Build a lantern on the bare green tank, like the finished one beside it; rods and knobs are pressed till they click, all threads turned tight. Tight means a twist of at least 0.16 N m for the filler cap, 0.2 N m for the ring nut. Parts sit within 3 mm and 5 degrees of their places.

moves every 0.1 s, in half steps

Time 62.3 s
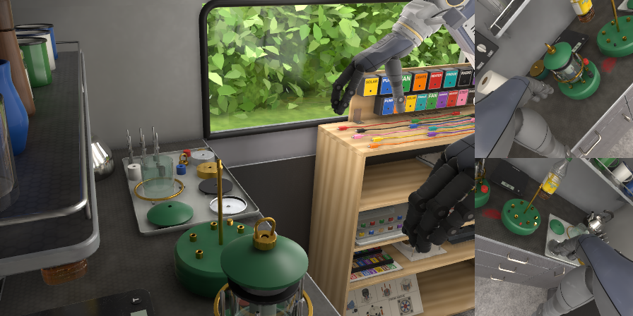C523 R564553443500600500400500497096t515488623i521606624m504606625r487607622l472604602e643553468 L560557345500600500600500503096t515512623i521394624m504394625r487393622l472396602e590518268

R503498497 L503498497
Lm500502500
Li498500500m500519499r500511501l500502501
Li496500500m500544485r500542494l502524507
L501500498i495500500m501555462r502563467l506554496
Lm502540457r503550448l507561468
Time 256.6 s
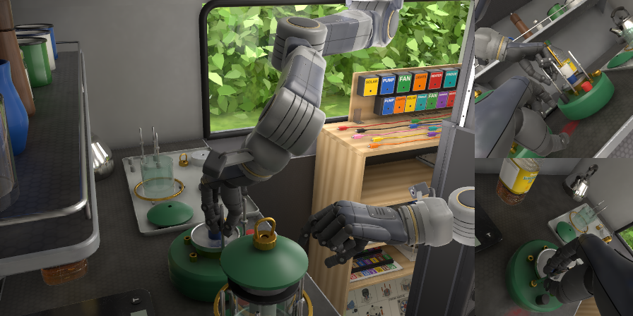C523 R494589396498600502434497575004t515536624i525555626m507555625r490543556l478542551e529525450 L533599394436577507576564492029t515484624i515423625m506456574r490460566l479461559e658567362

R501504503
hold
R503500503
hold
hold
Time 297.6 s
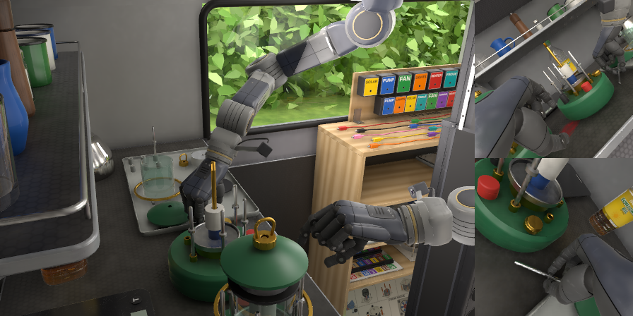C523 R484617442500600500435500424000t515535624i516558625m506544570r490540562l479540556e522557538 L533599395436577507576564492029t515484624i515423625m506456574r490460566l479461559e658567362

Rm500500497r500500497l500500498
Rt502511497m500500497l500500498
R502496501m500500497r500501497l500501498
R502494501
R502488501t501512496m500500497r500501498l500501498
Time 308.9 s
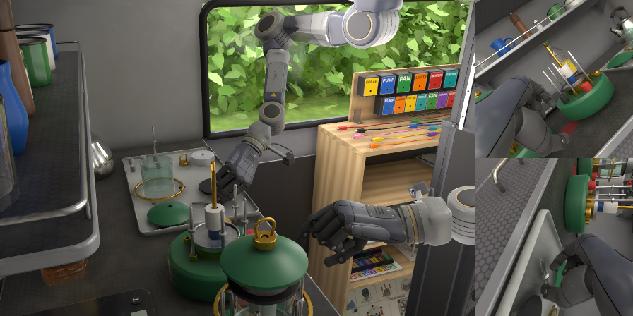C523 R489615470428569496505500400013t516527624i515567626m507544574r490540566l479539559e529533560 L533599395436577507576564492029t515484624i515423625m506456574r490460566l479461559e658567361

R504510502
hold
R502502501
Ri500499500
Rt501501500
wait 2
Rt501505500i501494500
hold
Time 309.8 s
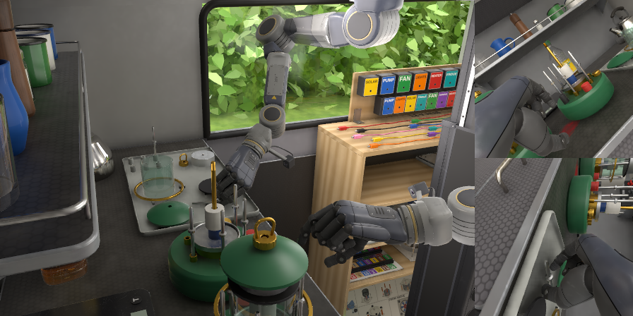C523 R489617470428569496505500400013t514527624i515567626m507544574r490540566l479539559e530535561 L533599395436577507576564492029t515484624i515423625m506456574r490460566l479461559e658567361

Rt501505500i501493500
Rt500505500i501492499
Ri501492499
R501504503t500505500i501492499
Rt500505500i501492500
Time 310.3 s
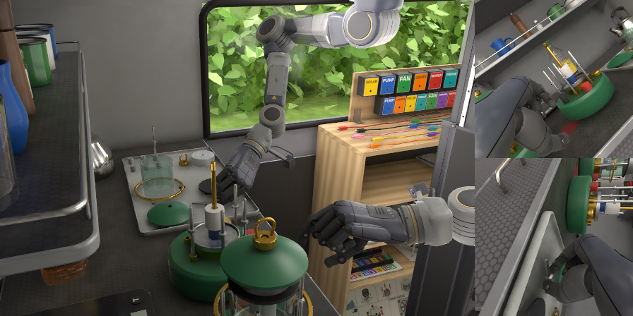C523 R489617469428569496505499400002t515534625i515560626m507544574r490540566l479539559e530535561 L533599395436577507576564492029t515484624i515423625m506456574r490460566l479461559e658567361

Rt501503499i501495498
Rt501507497i501491496m500500499r500500499l500500499
Rt502511496i503487495m500500497r500500497l501500497
Ri502486495
Rt501510497m500500497r500500497
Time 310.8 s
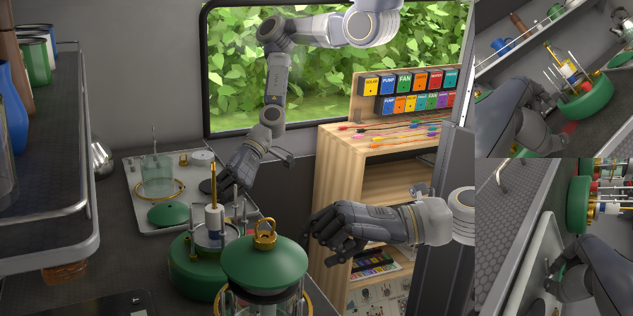C523 R489617469428569496505499400000t515536624i516559626m507544571r490540563l479539557e530535561 L533599395436577507576564492029t515484624i515423625m506456574r490460566l479461559e658567361

Rm500500497r500500497l500500498
Rm500500497l500500498
Rt501511497m500500497r500500497l500500498
Rm500500497r500500497l501501498
R500502504
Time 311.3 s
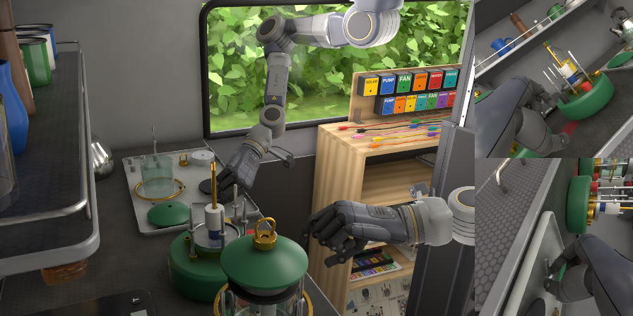C523 R489617469428569496505499400000t515536624i516559626m507544566r490540559l479540554e530535561 L533599395436577507576564492029t515484624i515423625m506456574r490460566l479461559e658567361

Rm500500497r500501498l500501498
R501500503
R501498503
R501492503m500501498r499501499l500501499
R502484501t501507498i501490497
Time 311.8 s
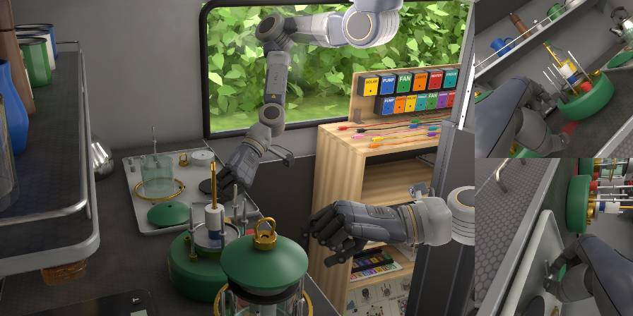C523 R489616470428569496505500400001t515536624i516558626m507545563r490541557l478541552e530534561 L533599395436577507576564492029t515484624i515423625m506456574r490460566l479461559e658567361

R503478499t501505498i501494498m499500500r499502499
R503474499m500499502r500501501l500500501
R502472501m500499503l500499502
R502478501r500500502
hold
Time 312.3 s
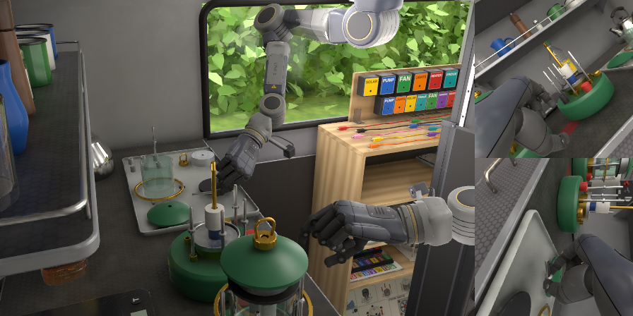C523 R489610470428569496505500400001t515535624i516558626m507544566r490542558l478541553e528527561 L533599395436577507576564492029t515484624i515423625m506456574r490460566l479461559e658567361

hold
hold
Re501504498
Re520524514
Re537546521
R502498501e539548520
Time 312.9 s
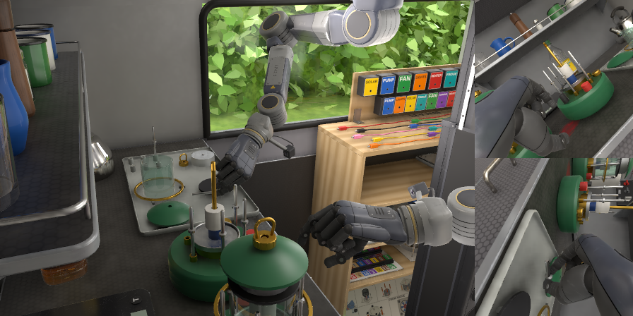C523 R489610470428569497505500400001t515535624i516558626m507544566r490542559l478541554e533532564 L533600395436577507576564492029t515484624i515423625m506456574r490460566l479461559e658567362

Re538544517
Re534542511
Re535542510
Re534540507
Re535540505
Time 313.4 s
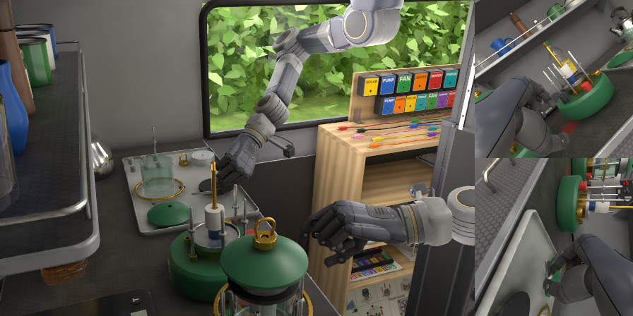C523 R489610470428569496505500400001t515535624i516558626m507544566r490542559l478541554e543544567 L533599395436577507576564492029t515484624i515423625m506456574r490460566l479461559e658567362

Re534540502
Re534540498
Re536542494
R500484491500504496500e513530491
R498458475501512487500e473512481
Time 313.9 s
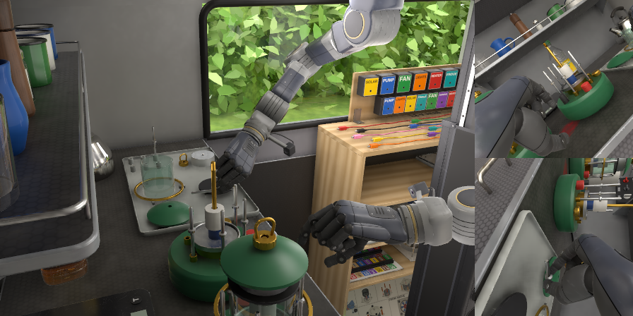C523 R489609469429570497503500400001t515535624i516558626m507544566r490542559l478541554e551555567 L533599395436577507576564492029t515484624i515423625m506456574r490460566l479461559e658567362

R497450463499524478500e447510467
R493456462497534468500e437516451
R494460460493540462500
R494464460492540461500
R493466462488540464500
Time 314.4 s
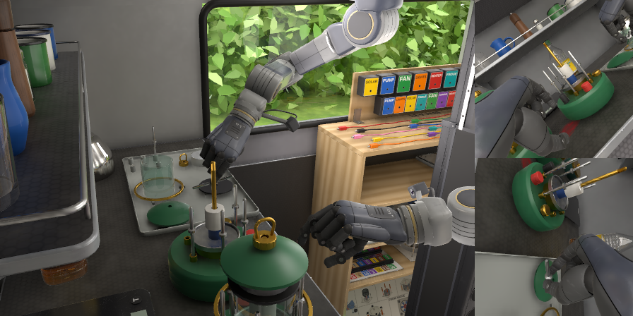C523 R488597458460591513469500405001t515535624i516558626m507544566r490542559l478541554e535559553 L533599395436577507576564492029t515484624i515423625m506456574r490460566l479461559e658567362

R493466462485542465500
R493470464483542466500
R493472464479540468500e469504453
R493472464477540469500e476504461
R493472464474540470500e484510462
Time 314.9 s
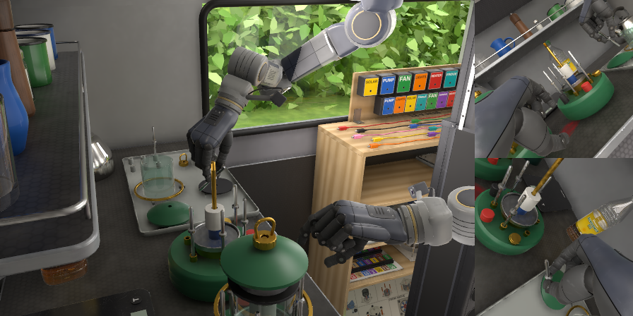C523 R487589447496600503434499425001t515535624i516558626m507544566r490542559l478541554e525561539 L533599395436577507576564492029t515484624i515423625m506456574r490460566l479461559e658567362

R493474464470540473500e493516466
R494474464469540477500e500520471
R496474465466540478500e505524474
R497478463465540480500
R497480463464540483500
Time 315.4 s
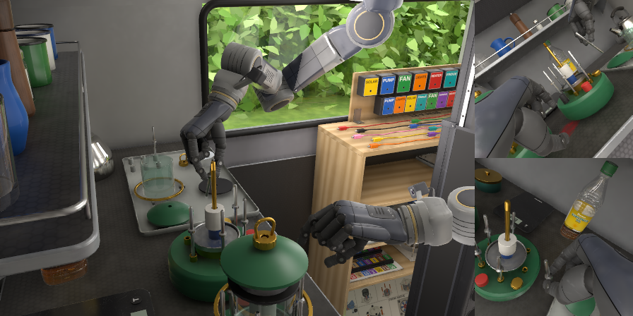C523 R486583435513594469410498456001t515535624i516558626m507544566r490542559l478541554e526567531 L533599395436577507576564492029t515484624i515423625m506456574r490460566l479461559e658567362

R499480464462540487500
R500480461463538490500
R500482456464538492500
R501498465473528496500
R501520483487512499500e524520491
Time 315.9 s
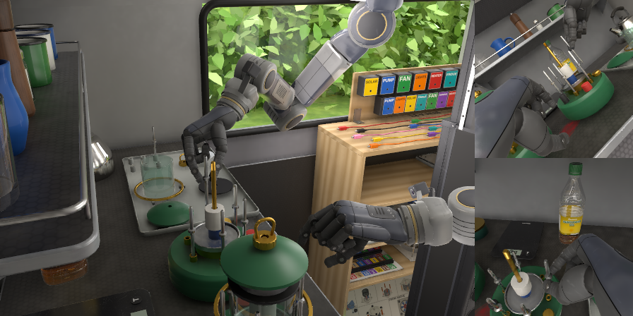C523 R485580423506579440401498487001t515535624i516558626m507544566r490542559l478541554e534578523 L533599394436577507576564492029t515484624i515423625m506456574r490460566l479461559e658567362

R502524495496504500500e515510500
hold
R501500503500500500500
hold
hold
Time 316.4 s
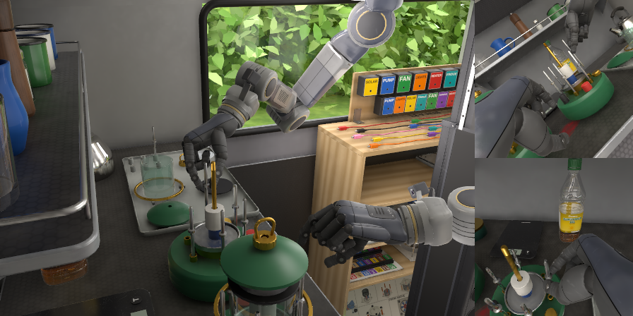C523 R485582423506579439401498488001t515535624i516558626m507544566r490542559l478541554e535579523 L533599395436577507576564492029t515484624i515423625m506456574r490460566l479461559e658567362

R504504502498500499500
R504512502493500497500
R501518503
R501520503
R502518501497500501500
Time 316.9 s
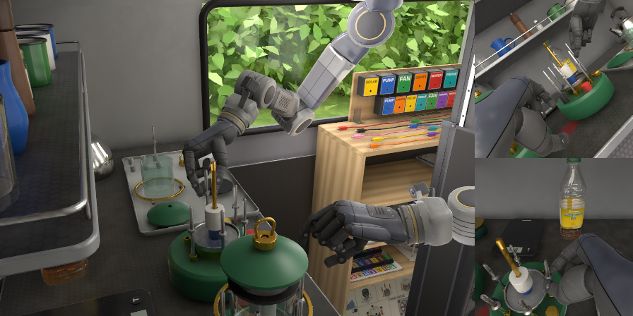C523 R486586423507577436401499488001t515535624i516558626m507544566r490542559l478541554e539582523 L533599395436577507576564492029t515484624i515423625m506456574r490460566l479461559e658567362

R502512501
R502506501500500500500
hold
hold
hold
R503500503
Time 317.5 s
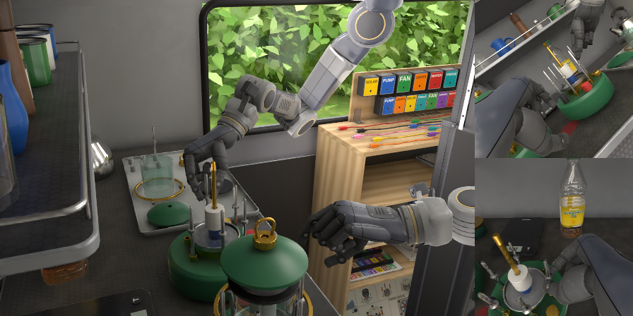C523 R486588423507576436401499488001t515535624i516558626m507544566r490542559l478541554e541583523 L533599395436577507576564492029t515484624i515423625m506456574r490460566l479461559e658567362

R504502502
R504502502
R502502501
R501502503
R502502501
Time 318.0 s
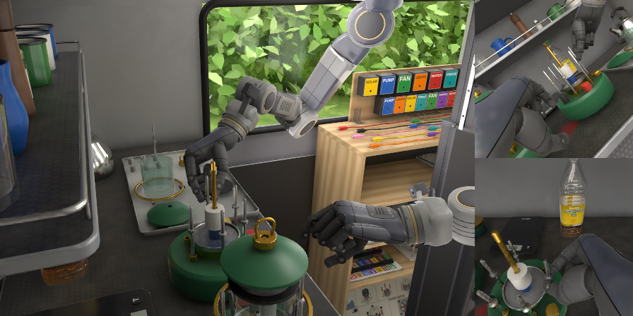C523 R486589423507576436401499488001t515535624i516558626m507544566r490542559l478541554e542583523 L533599395436577507576564492029t515484624i515423625m506456574r490460566l479461559e658567362

R502502501
R502502501
R501504503
R501504503
R502504501
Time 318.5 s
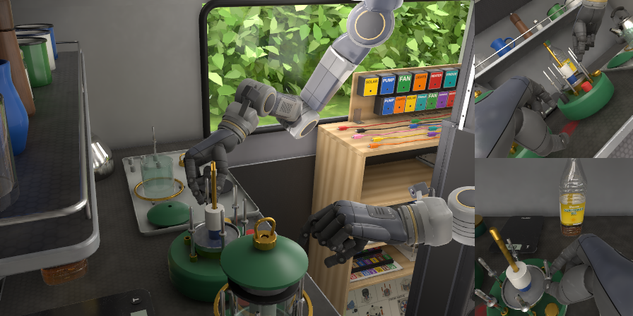C523 R486590423507576436401499488001t515535624i516558626m507544566r490542559l478541554e542584523 L533599395436577507576564492029t515484624i515423625m506456574r490460566l479461559e658567362

R502504501
hold
hold
hold
R501498503499502497500t500503499i500497499
Rt499500500i500499500
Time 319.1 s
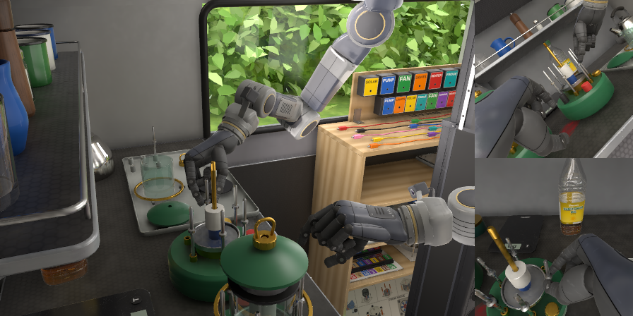C523 R486590423507576435401500489002t515534624i516558626m507544566r490542559l478541554e543584523 L533599395436577507576564492029t515484624i515423625m506456574r490460566l479461559e658567362

R502498501500500500500t500499500i500501500
R504498502501498503500t501497500i500503500
R502492505t501496500i500504500
R501484507t500494500i499507500m500500502r500500502l500500501
R501474512r500498503l501498503
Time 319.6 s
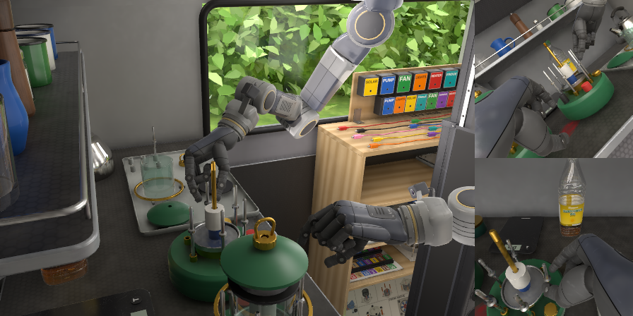C523 R486589424507576436401499488009t515530624i516563626m507544566r490542559l478541554e542583524 L533599395436577507576564492029t515484624i515423625m506456574r490460566l479461559e658567362

R500468513t500498500m500500502r500498504e482486510
R503458508506498501500m500500502r500499504l501499503
R506454501514494502500m500500502r500499503
R507462494528488506500m500500502r500500502l500500502
R508472493540484509500m499500502r500500502l500500502
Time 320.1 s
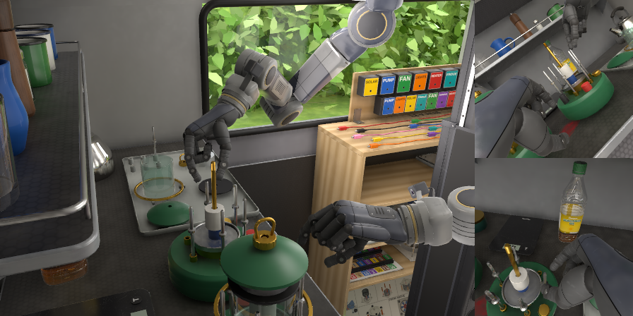C523 R487578425508586449402498481013t515528624i515567626m507544570r490540565l479539558e531575523 L533599395436577507576564492029t515484624i515423625m506456574r490460566l479461559e658567362

R510478493545484512500m499500502
R510482492544484514500m500500502e433430465
R515482491543484516500m500500502e441430460
R517486492543486517500m500500502e455438455
R519496493535488516500m500500502
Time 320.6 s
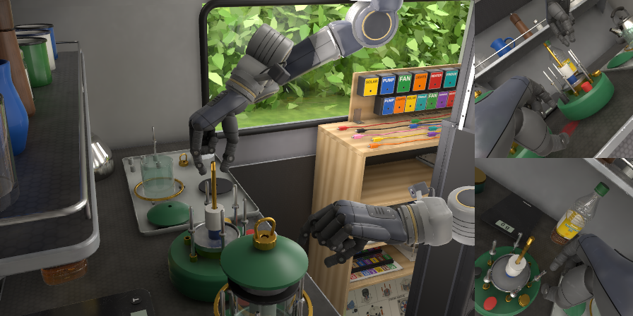C523 R490575424498599489406494466013t515528624i515567626m506544573r490540566l478539559e514557513 L533599395436577507576564492029t515484624i515423625m506456574r490460566l479461559e658567362

R516506494525492512500m500500502
R510506498515496507500
hold
hold
R502498501498500499500
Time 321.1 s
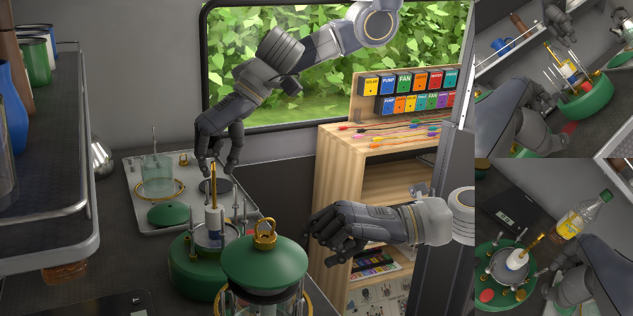C523 R491576424494600498407494463013t515528624i515567626m506543574r490540566l478539559e512553508 L533599395436577507576564492029t515484624i515423625m506456574r490460566l479461559e658567362

R503500499
R502504501498500499500
R502506501
R502508501
R503510503
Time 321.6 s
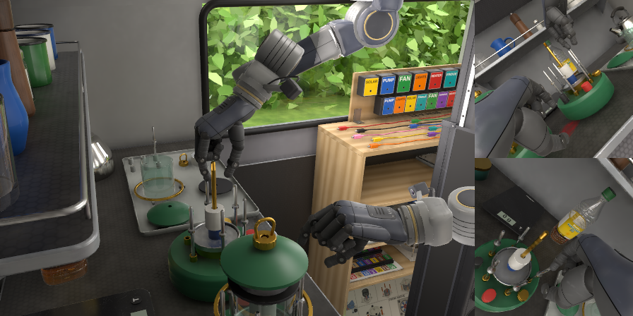C523 R491577423495600497407494463012t515528624i515567626m506543574r490540566l478539559e512554509 L533599395436577507576564492029t515484624i515423625m506456574r490460566l479461559e658567362

R503516503
R504524502
R505532504
R505538504i500501500
R503538503
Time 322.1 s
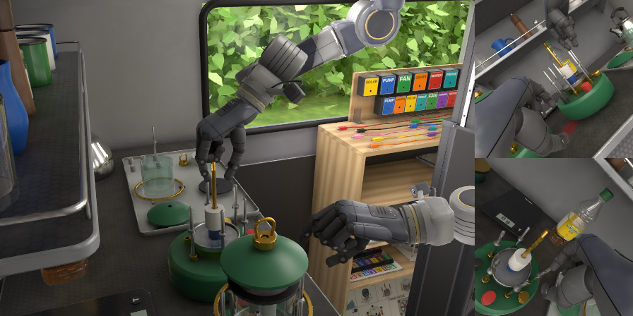C523 R491578423491599495408490463012t515528624i515566625m506544574r490540566l478539559e513556510 L533599395436576507576564492029t515484624i515423625m506456574r490460566l479461559e658567362

hold
Ri500500501
hold
R505532504i500501502
R503516503
R501496503e492484494
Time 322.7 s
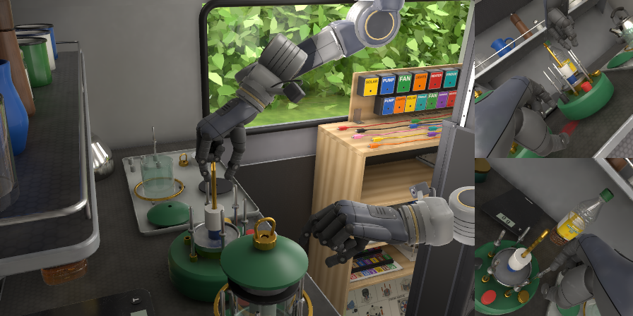C523 R491578423492600496408491463013t515528624i515567626m506544574r490540566l478539559e513556509 L533599395436577507576564492029t515484624i515423625m506456574r490460566l479461559e658567362

R499486502
R501478503
R505480504i500499500
Ri500499499
hold
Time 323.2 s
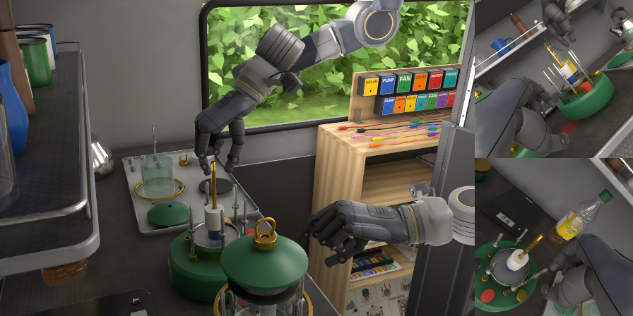C523 R491575424495600497407494463012t515528624i515566626m506544574r490540566l478539559e512553508 L533599395436577507576564492029t515484624i515423625m506456574r490460566l479461559e658567362

hold
hold
hold
Rt500499501i500502501
Rt500490502i500512502m499501511
Rt500477502i501524502m498511532
